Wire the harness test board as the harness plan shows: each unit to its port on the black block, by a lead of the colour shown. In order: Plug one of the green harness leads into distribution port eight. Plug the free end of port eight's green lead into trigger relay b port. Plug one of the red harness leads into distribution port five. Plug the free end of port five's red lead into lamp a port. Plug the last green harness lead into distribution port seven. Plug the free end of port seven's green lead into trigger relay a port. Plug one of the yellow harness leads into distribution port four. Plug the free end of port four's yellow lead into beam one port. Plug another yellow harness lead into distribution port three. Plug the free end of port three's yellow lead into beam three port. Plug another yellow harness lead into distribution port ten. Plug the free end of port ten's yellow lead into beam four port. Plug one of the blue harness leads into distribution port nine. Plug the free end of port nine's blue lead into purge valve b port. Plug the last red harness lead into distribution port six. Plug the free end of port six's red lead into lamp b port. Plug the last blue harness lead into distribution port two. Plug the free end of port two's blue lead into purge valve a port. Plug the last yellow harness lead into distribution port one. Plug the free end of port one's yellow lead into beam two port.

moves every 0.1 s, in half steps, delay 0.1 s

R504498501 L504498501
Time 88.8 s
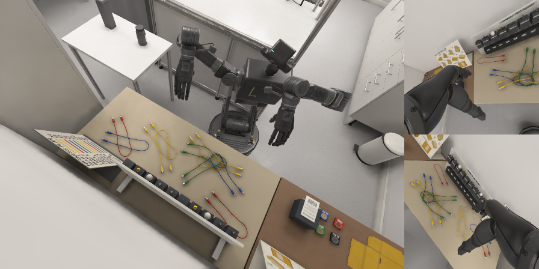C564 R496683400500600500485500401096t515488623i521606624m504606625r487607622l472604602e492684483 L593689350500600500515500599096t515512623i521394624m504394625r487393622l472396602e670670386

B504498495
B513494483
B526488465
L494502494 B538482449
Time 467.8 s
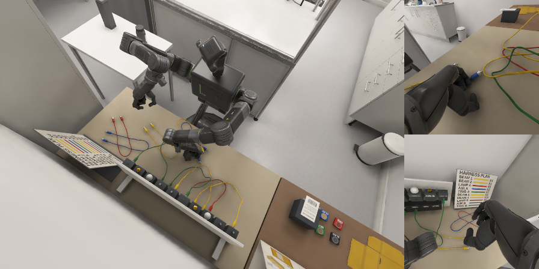C564 R448701381511596475409500459013t517527606i517566608m506544574r490540566l479539559e422680464 L509782345517585450405500469013t517472607i517434608m507456575r490460566l478461559e540705353

L503474499
L503442499r499500500
L503406499
L503388503
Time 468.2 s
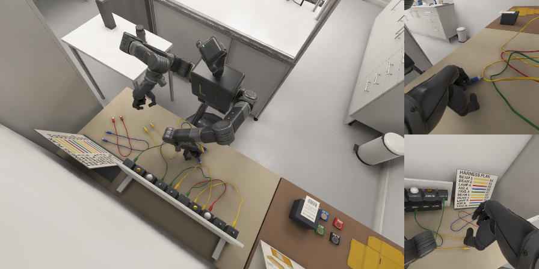C564 R448701381511596475409500459013t517527606i517566608m506544574r490540566l479539559e422680464 L509773344516585450405500469013t517472607i517434608m507456575r490460566l478461559e543699354

L503378503e523430519
L504378501r501500500e518418534
L502388501e512422540
L502406501e508436539
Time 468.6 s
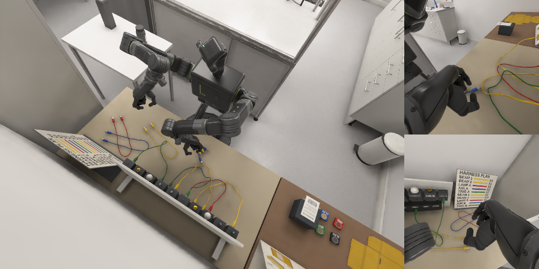C564 R448700381511596475409500459013t517527606i517566608m506544574r490540566l479539559e422680464 L509750345516585450405500469012t517472607i517434608m507456575r490460566l478461559e547684359

L502442501e506462525
hold
L504494499
hold
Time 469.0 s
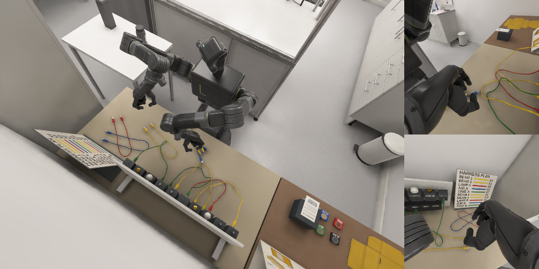C564 R448701381511596475409500459013t517527606i517566608m506544574r490540566l479539559e422680464 L509743345516585450405500469012t517472607i517434608m507456575r490460566l478461559e548679362

L504498501
B500497500
B500488500
B499475500
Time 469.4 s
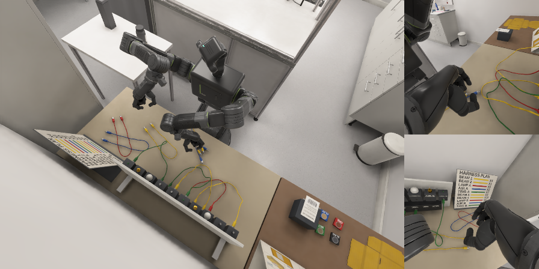C564 R447700381511596475409500459013t517527606i517566608m506544574r490540566l479539559e421680465 L508743345516585450405500469012t517472607i517434608m507456575r490460566l478461559e546679363

B499462500
B498452500
B498445500
B498440500
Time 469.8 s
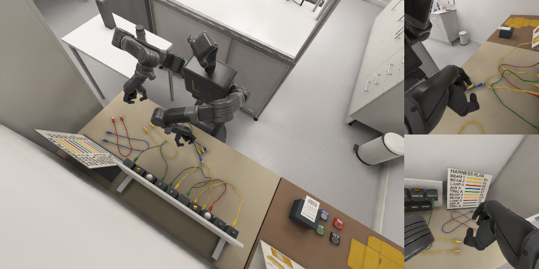C564 R431701392511596475409500459013t517527606i517566608m506544574r490540566l479539559e405680475 L492743355516585450405500469012t517472607i517434608m507456575r490460566l478461559e531679373

B499441500
B499445500
B499451500
B499461500
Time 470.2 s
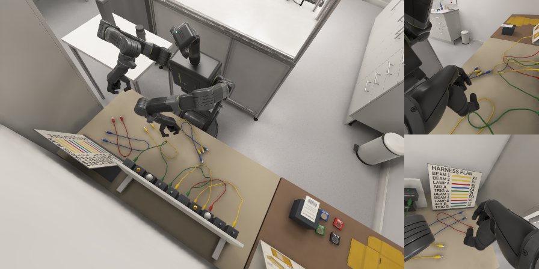C564 R411701404511596475409500459013t517527606i517566608m506544574r490540566l479539559e386680487 L472743368517585450405500469012t517472607i517434608m507456575r490460566l478461559e512679385

B499474500
B499487500
hold
hold
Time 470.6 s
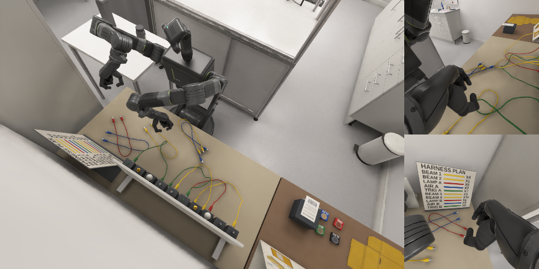C564 R406700408511596475409500459013t517527606i517566608m506544574r490540566l479539559e380679490 L467743372516585450405500469012t517472607i517434608m507456575r490460566l478461559e506679389

L502498501
hold
hold
hold
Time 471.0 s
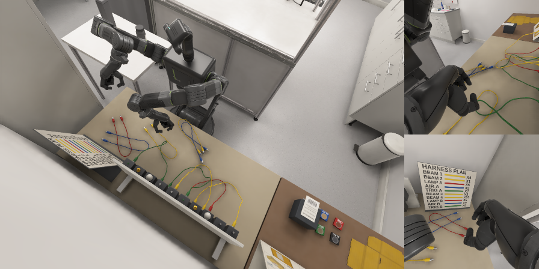C564 R406701408511596475409500459013t517527606i517566608m506544574r490540566l479539559e380680491 L467743371516585450405500469012t517472607i517434608m507456575r490460566l478461559e506679389

hold
hold
L501500503500510500500
L499504508500520500500
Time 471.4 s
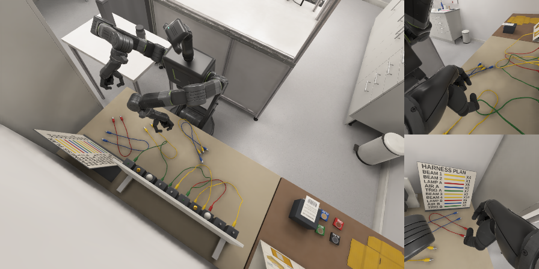C564 R406701408511596475409500459013t517527606i517566608m506544574r490540566l479539559e380680491 L467743371516585450405500470012t517472607i517434608m507456575r490460566l478461559e506679389

R501498503 L496506511500532500500
L496508511499538502500
L496508511499542502500
L498510512500542500500
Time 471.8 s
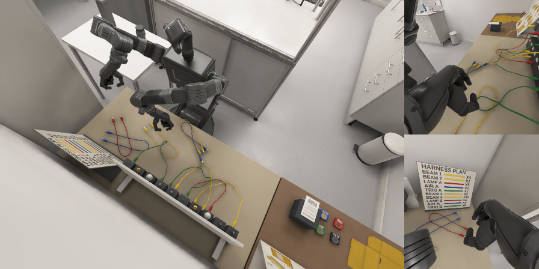C564 R406701408511596475409500459013t517527606i517566608m506544574r490540566l479539559e380680491 L465745373503585448400500493012t517472607i517434608m507456575r490460566l478461559e508677389

L496510511500542500500
L496510511500542500500
L496510511500542500500
L496510511500544500500
